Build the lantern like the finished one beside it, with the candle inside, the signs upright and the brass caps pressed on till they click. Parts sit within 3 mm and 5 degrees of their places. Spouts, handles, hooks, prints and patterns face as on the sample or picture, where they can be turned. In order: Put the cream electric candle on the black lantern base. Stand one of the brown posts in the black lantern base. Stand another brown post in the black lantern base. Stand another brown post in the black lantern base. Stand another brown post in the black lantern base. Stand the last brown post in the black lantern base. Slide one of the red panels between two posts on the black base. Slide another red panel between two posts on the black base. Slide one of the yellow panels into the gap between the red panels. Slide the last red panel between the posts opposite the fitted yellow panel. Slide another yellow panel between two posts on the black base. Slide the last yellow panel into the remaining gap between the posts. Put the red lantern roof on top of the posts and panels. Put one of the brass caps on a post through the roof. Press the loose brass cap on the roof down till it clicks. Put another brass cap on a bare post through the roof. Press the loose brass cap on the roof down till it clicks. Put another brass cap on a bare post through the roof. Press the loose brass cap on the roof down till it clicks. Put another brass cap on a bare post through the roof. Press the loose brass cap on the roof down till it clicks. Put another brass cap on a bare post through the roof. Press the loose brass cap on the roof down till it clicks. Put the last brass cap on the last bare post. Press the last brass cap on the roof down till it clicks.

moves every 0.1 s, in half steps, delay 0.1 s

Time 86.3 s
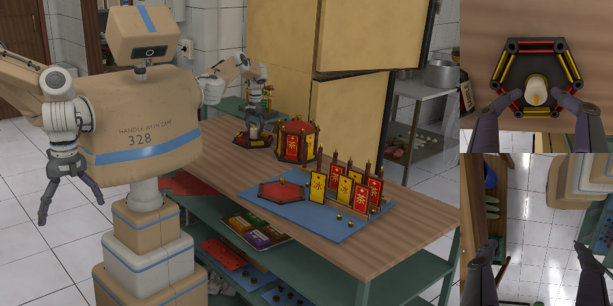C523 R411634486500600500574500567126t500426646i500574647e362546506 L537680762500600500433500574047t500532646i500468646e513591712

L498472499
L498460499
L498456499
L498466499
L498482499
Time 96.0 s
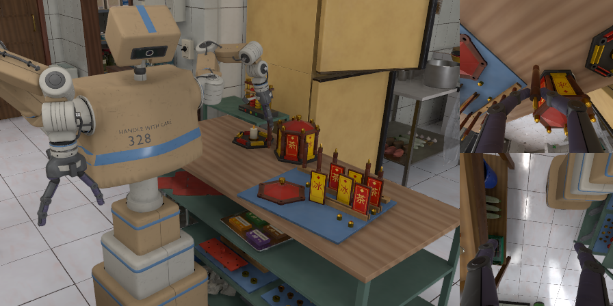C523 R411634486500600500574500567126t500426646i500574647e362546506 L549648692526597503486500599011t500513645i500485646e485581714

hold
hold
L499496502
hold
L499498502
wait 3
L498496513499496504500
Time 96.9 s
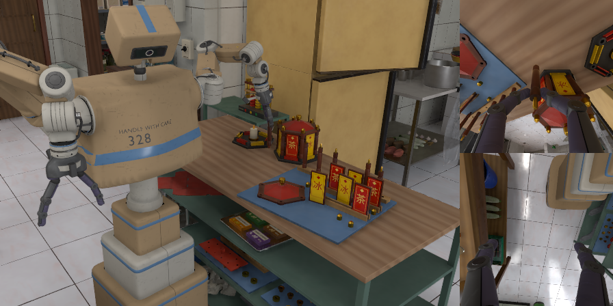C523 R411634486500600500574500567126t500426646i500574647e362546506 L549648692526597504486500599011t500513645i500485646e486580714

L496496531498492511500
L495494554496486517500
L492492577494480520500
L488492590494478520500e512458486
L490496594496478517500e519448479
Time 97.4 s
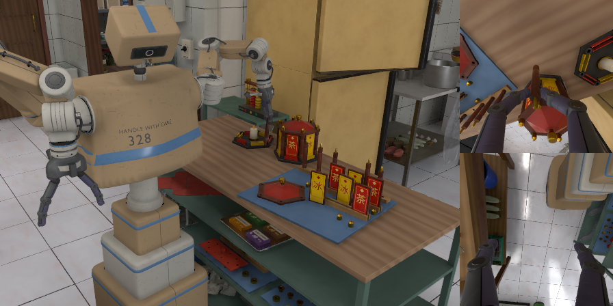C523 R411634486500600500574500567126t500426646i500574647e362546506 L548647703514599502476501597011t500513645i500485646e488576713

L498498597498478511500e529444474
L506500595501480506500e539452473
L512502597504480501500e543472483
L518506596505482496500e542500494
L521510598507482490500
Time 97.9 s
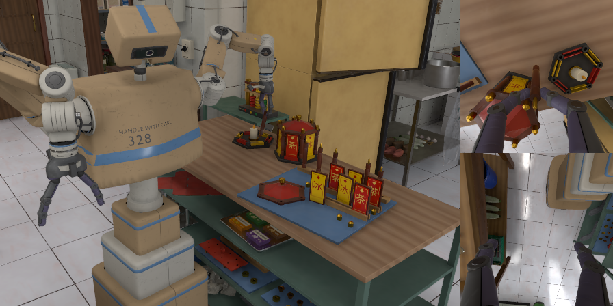C523 R411634486500600500574500567126t500426646i500574647e361546506 L548647729504600501457501590011t500513645i500485646e497564708

L526512599509482487500
L530514599509484482500
L531516598511484481500
L529520589511484483500
L526526577510486485500
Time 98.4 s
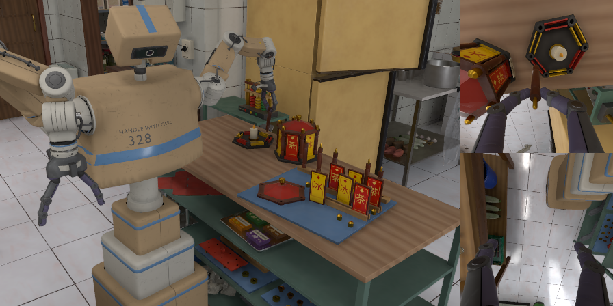C523 R411634486500600500574500567126t500426646i500574647e361546506 L555651756515598509444502583011t500513645i500485646e507573709

L517528547507492490500
L508528520503496495500
L502516504
hold
hold
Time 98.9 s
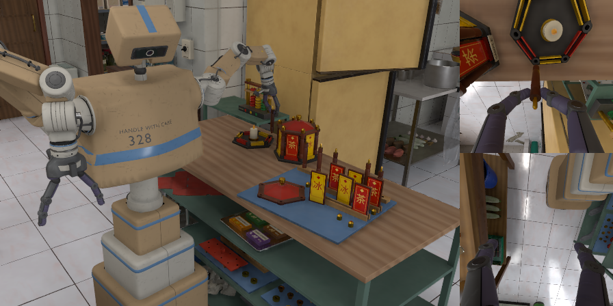C523 R411634486500600500574500567126t500426646i500574647e361546506 L559658768521597514439502579011t500513645i500485646e513582710

hold
hold
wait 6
L493498496
L491500492
L489500491501500498500
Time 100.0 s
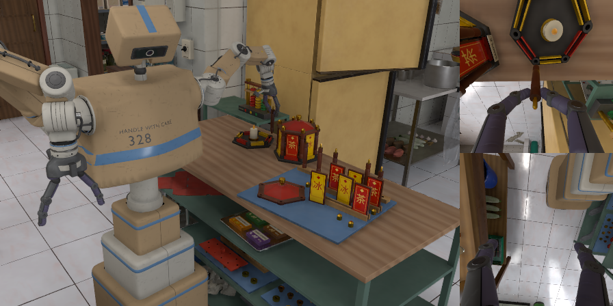C523 R411634486500600500574500567126t500426646i500574647e361546506 L559658767521597514438502579011t500513645i500485646e512582711

L491500492
L493500496
L497502498
L498502499
L498502499
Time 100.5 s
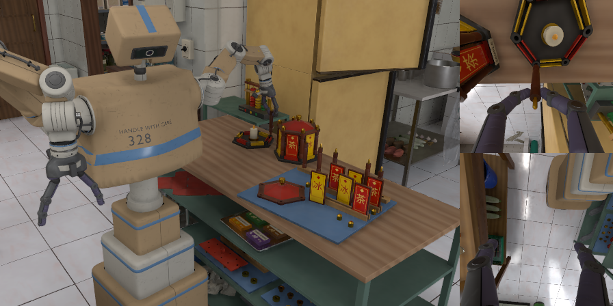C523 R411634486500600500574500567126t500426646i500574647e362546506 L558659766522596515438502579011t500513645i500485646e508581712

L498504499
L497508501
L497510501
L498508499
hold
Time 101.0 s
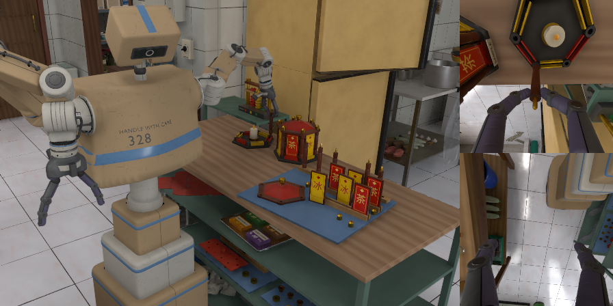C523 R411634486500600500574500567126t500426646i500574647e361546506 L558662766522596515438502579011t500513645i500485646e508583712

L498502499
hold
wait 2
L498506499t500476488i500534481
L500512500t500475486i500536479
L500516500
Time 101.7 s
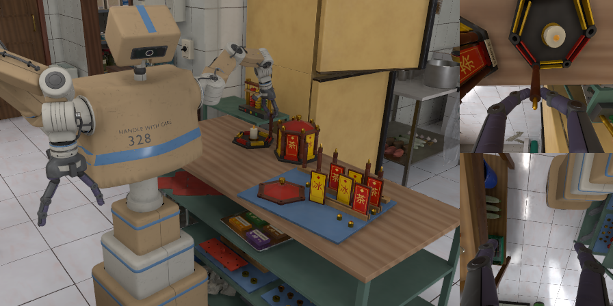C523 R411634486500600500574500567126t500426646i500574647e362546506 L558663766522596515438502579011t500512645i500485646e508583712

L500516500
L500512500
hold
L498508499
hold
R499498502
hold
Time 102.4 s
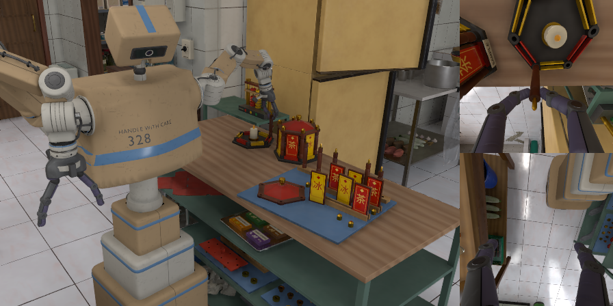C523 R411635486500600500574500567126t500426646i500574647e362546506 L558664766522596515438502579010t500512645i500484646e508584713

hold
L498504499500500500500
L497502498499500497500
L496500499
L494498498499500497500
L495498497501500498500
L497498498
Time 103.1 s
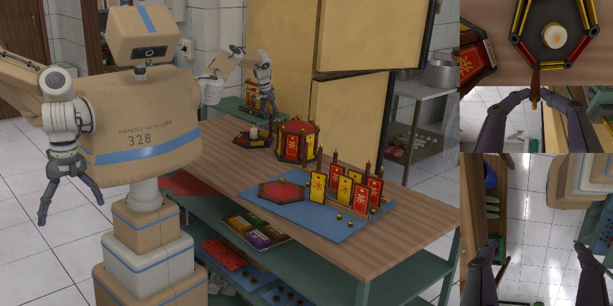C523 R411634486500600500574500567126t500426646i500574647e361546506 L557664766524596515438503579010t500512645i500484646e506584713

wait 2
Lt500488495i500520492
Lt500500501i500501500
Lt500502500i500498500
Lt500504500i500496500
Lt500508499i500493499
Lt500510500i500493500
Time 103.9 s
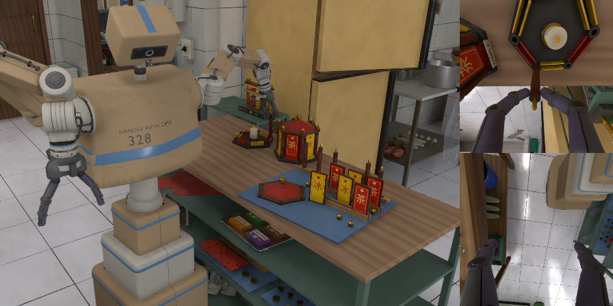C523 R411634486500600500574500567126t500426646i500574647e362546506 L557664766524596516438503579017t500515645i500481646e505584713

Lt500507500i500496500
Lt500503501
Li500501500
hold
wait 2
L498488499
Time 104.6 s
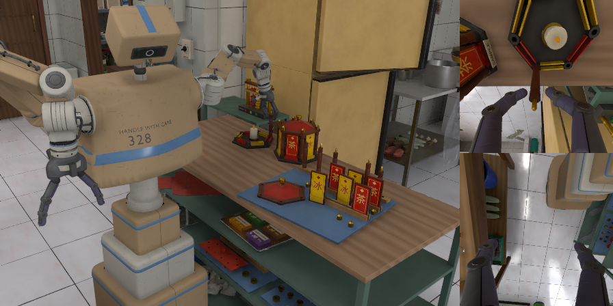C523 R411634486500600500574500567126t500426646i500574647e361546506 L557664766524596516438503579029t500523646i500477646e505584713

L497472501
L498448499
L499422494
L501416477
L507432454499502502500
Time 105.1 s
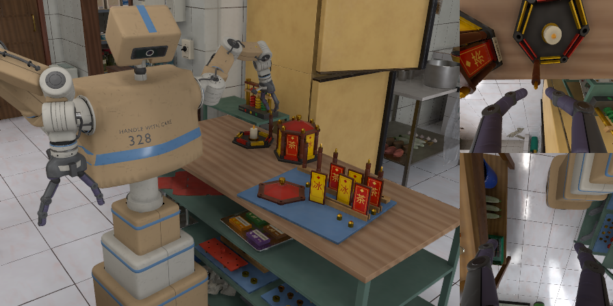C523 R411634486500600500574500567126t500426646i500574647e361546506 L557651765524596516438502579029t500523646i500477646e505578712

L514456432497502505500
L519476410494502506500
L521490396494504506500
L521494393497504505500
L522494392496504507500
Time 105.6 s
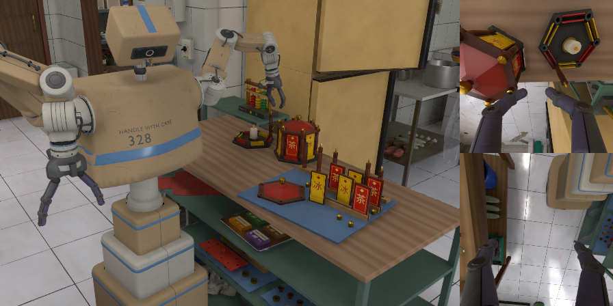C523 R411634486500600500574500567126t500426646i500574647e362546506 L562643743520597513440502580029t500523646i500477646e501568709

L523494390494504506500
L527496395494502506500
L531494396494502506500e538484482
L533494397494504506500e547478473
L534496398496504507500e553482471
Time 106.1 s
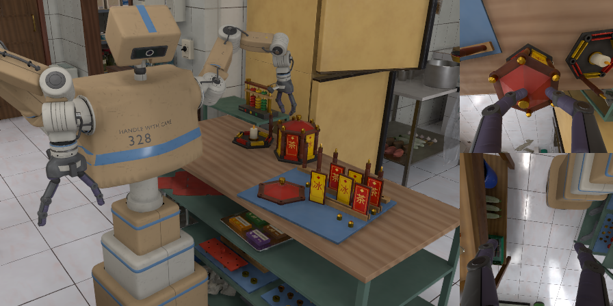C523 R411634486500600500574500567126t500426646i500574647e362546506 L570642714515598510442501581029t500523646i500477646e506565706

L538496400494504506500e558480464
L545494400494504506500e564484458
L547492404494502506500e567486451
L549494408494502506500e567488443
L552494407497504505500e570494438
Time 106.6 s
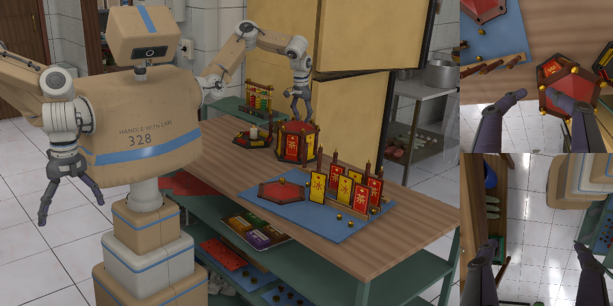C523 R411635486500600500574500567126t500426646i500574647e361546506 L583641687509599506444501583029t500523646i500477646e522559695

L557494408497504505500e572500432
L557494411495504504500
L559494412495502504500
L559494412497502505500
L557498415497504505500
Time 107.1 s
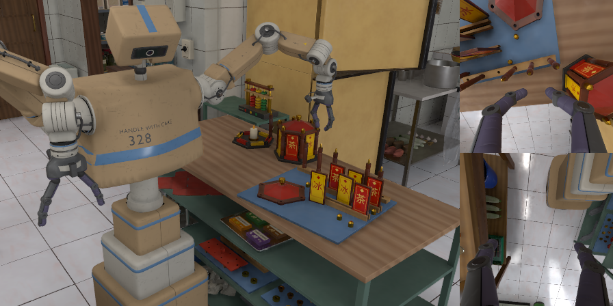C523 R411634486500600500574500567126t500426646i500574647e361546506 L599641662503600503446500584029t500523646i500477646e541559675

L549514427495504504500
L537536445
L521544468497502501500
L509540487
L501524498
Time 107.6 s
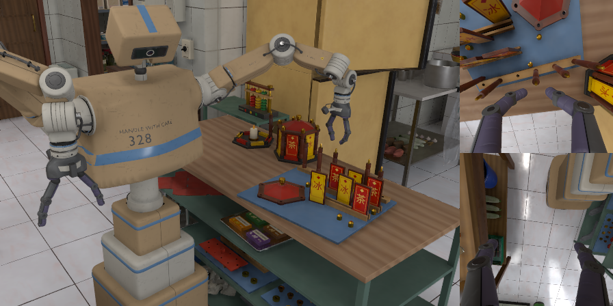C523 R411635486500600500574500567126t500426646i500574647e361546506 L609649647499600500448499585029t500523646i500477646e552566655

L499508502
hold
L497496501
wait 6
L496496502
hold
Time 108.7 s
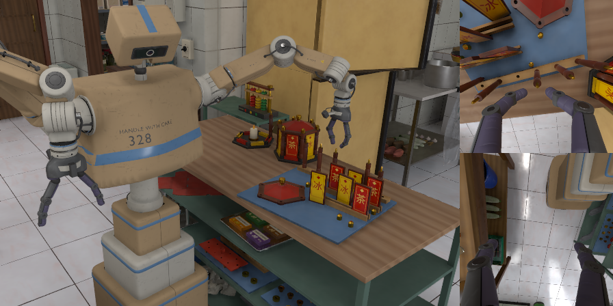C523 R411635486500600500574500567126t500426646i500574647e361546506 L609651647500600500448500586029t500523646i500477646e553567656

hold
hold
L494510501
L494524501
L496536502
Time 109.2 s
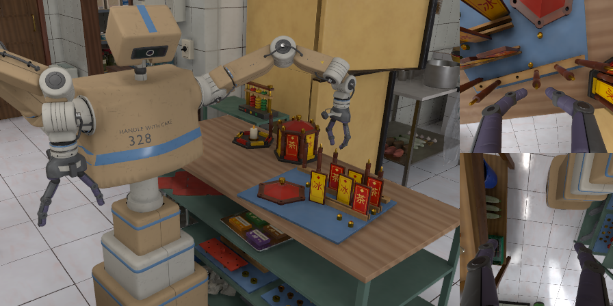C523 R411635486500600500574500567126t500426646i500574647e361546506 L609653647500600500448500586029t500523646i500477646e553568656

L497540501
L496538502
L497530501
L497514501
L497502501
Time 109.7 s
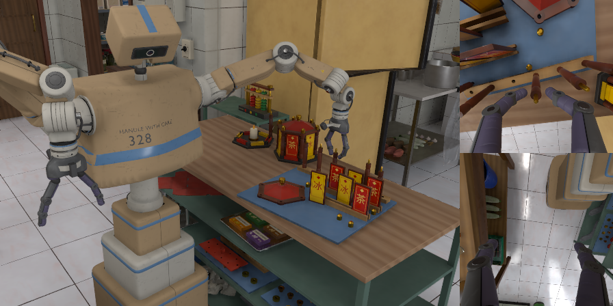C523 R411634486500600500574500567126t500426646i500574647e361546506 L609663647500600500448500586029t500523646i500477646e555573658

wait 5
Lt500490500i500510500
Lt500495499i500506499
Lt500496500i500503500
Lt500496500i500504500
hold
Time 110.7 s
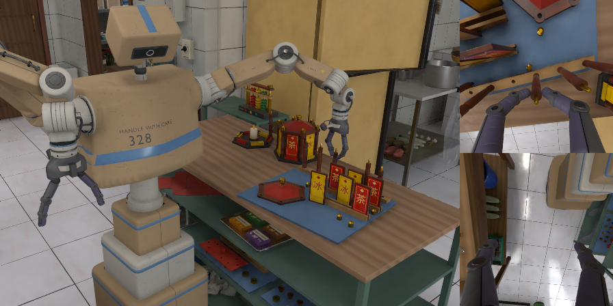C523 R411635486500600500574500567126t500426646i500574647e361546506 L609664647500600500448500586018t500517646i500483646e556573658

hold
Lt500496498i500506498
Lt500489495i500517493
Lt500482491i500526487
Lt500482491i500527486
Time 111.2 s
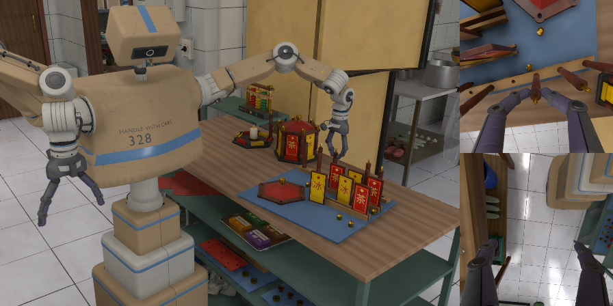C523 R411635486500600500574500567126t500426646i500574647e361546506 L609664647500600500448500586013t500514646i500484646e555573658

L497488501t500481491i500527486
L497474501
L496448499t500487495i500519492
L496420499t500492497i500512495
L496400499t500491497i500514495
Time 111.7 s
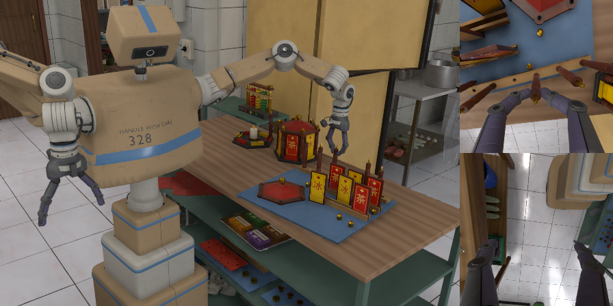C523 R411634486500600500574500567126t500426646i500574647e361546506 L609658647500600500448500586011t500513645i500485646e554571658

L496392499
L497392501t500488495i500517493
L497396501t500487494i500520491
L496410499t500485493i500522489
L496438499t500483492i500525488
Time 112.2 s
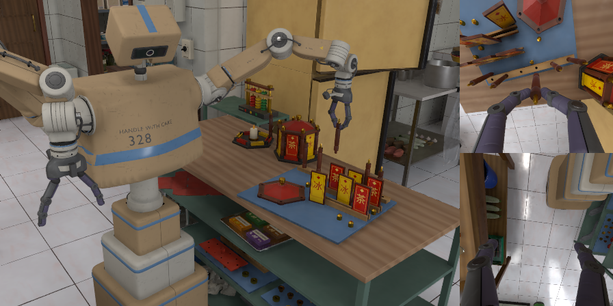C523 R411635486500600500574500567126t500426646i500574647e361546506 L609631647500600500448500586012t500514646i500485646e549559650

L497464501t500482491i500527486
hold
hold
Lt500488495i500520492
Lt500493497i500513495
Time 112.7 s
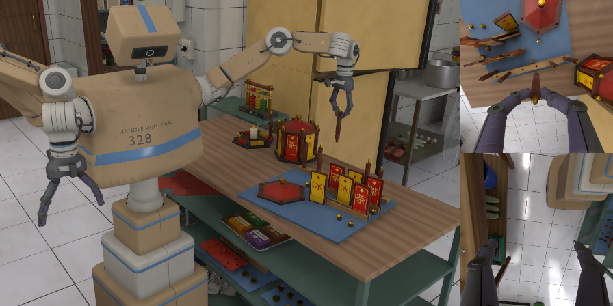C523 R411635486500600500574500567126t500426646i500574647e361546506 L609623647500600500448500586011t500513645i500485646e548557645

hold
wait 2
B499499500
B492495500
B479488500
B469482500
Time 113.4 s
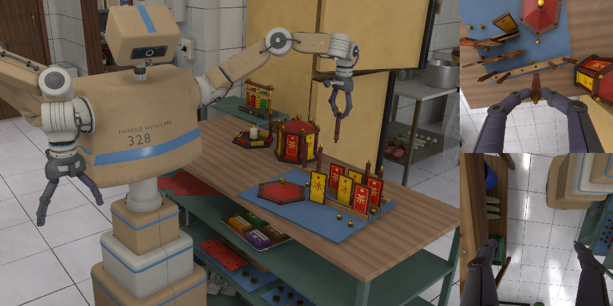C523 R410635487499600500574500567126t500426646i500574647e360546506 L607624648499600500448500586012t500514646i500485646e547557645

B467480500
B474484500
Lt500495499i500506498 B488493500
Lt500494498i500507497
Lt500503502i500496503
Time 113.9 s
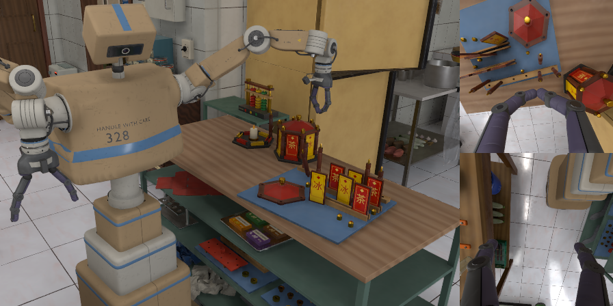C523 R394635491500600500574500567126t500426646i500574647e345546511 L592622652501600500448500586000t500508643i500494643e532558649

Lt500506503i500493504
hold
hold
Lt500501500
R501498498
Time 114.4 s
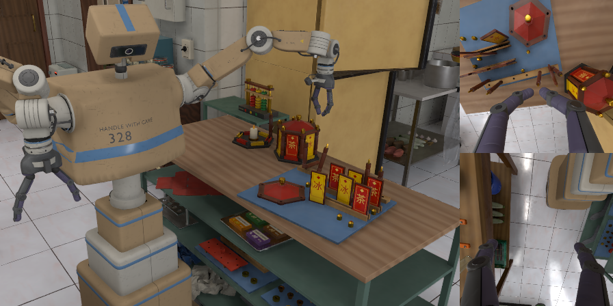C523 R395635491500600500574500567126t500426646i500574647e345546511 L593623652500600500448500586008t500513646i500488646e532557650

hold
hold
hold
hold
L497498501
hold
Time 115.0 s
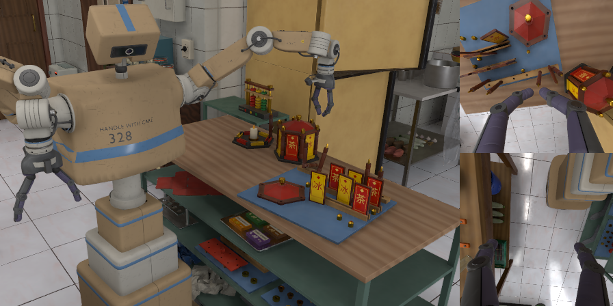C523 R395634491500600500574500567126t500426646i500574647e345546511 L593623652500600500448500586008t500513646i500488647e532557650

hold
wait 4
L496482502t500507500i500493500
L493476507t500511500i500489500
L486510529500502500500
L477554552500504500500t500505500
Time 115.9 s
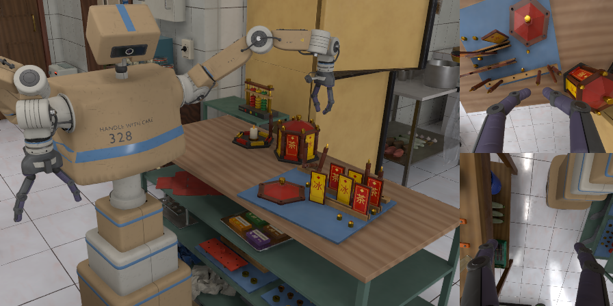C523 R395635491500600500574500567126t500426646i500574647e345546511 L593621653500600500448500586022t500520646i500481647e532557649

L472580563500506500500
L471586565500508500500
L473586562500508500500
L477582552
L483564532501502498500
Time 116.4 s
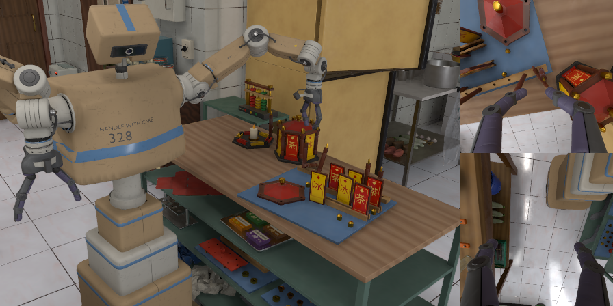C523 R395634491500600500574500567126t500426646i500574647e345546511 L586643670500600500454500589030t500523646i500477647e530561672

L490542515501502498500
L493518503
L496504499
hold
hold
hold
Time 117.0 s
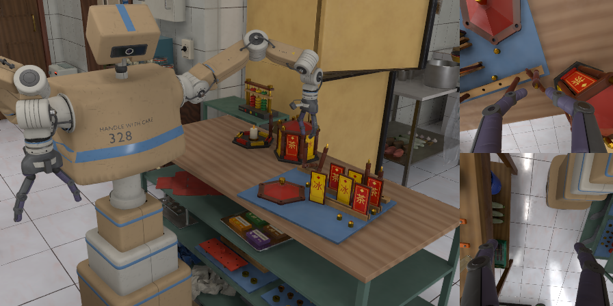C523 R395634491500600500574500567126t500426646i500574647e345546511 L585652673500600500455500589030t500523646i500477647e530566679

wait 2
L497510501
L497524501
L497534501
L497540501
L497536501
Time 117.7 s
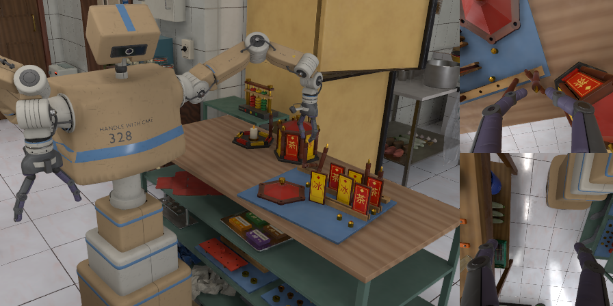C523 R395634491500600500574500567126t500426646i500574647e345546511 L585657673500600500454500589030t500523646i500477647e531569680

L497530501
L497514501
L497502501
hold
hold
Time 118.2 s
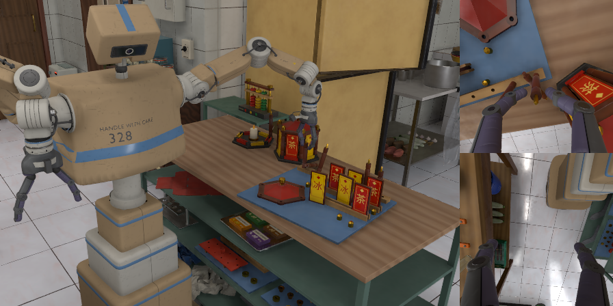C523 R395634491500600500574500567126t500426646i500574647e345546511 L585664673500600500455500589030t500523646i500477647e533573681

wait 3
Lt500490500i500511500
Lt500495499i500507498
Lt500496500i500504500
Lt500497500i500503500
Lt500492498i500511497
Lt500496500i500504500
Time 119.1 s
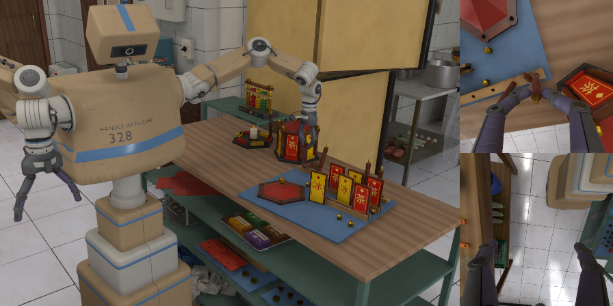C523 R395634491500600500574500567126t500426646i500574647e345546511 L585664673500600500455500589017t500517646i500483646e533573681

Lt500496498i500507497
Lt500488495i500517493
Lt500482491i500527486
Li500526487
L497488501t500482492i500526487
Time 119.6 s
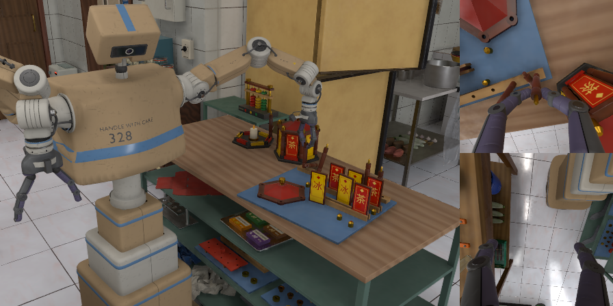C523 R396634491500600500574500567126t500426646i500574647e345546511 L585664673500600500455500589011t500514645i500486646e533573681

L497472501
L493452503
L487432506
L473430518
L457448536
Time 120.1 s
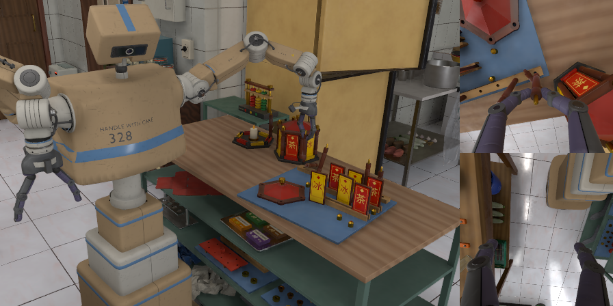C523 R396634491500600500574500567126t500426646i500574647e345546511 L583653674501600500455500589011t500514645i500486646e530568681

L440474551e452480550
L425490563e442486562
L417498567e432490565
L417502567e431492557
L418502568e428490546
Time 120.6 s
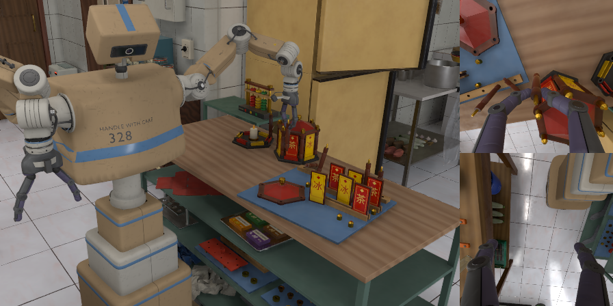C523 R395634491500600500574500567126t500426646i500574647e345546511 L566648689501600500455501589011t500514645i500486646e515562696

L420502574
L423502576
L429502578
L434502581
L437502583
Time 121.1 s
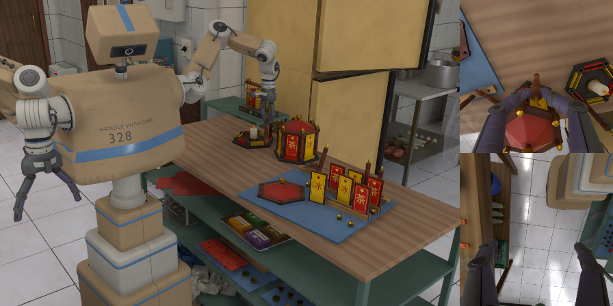C523 R395634491500600500574500567126t500426646i500574647e346546511 L546650709501600500455501589011t500514645i500486646e495560706

L442500587
L446500589
L448502593
L452502593
L455502597
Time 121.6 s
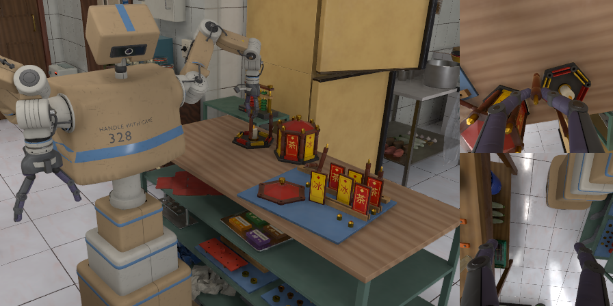C523 R395634491500600500574500567126t500426646i500574647e346546511 L531651733500600499455501589011t500514645i500486646e484560709

L456502598
L457506594
L462512583
L472518560
L486524532
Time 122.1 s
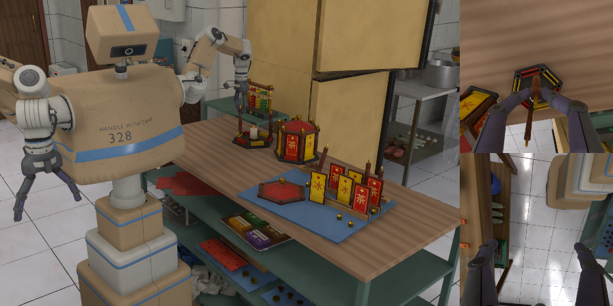C523 R395634491500600500574500567126t500426646i500574647e346546511 L520654757500600499454501589011t500514645i500486646e486566712

L496518509
L497508501
hold
hold
hold
hold
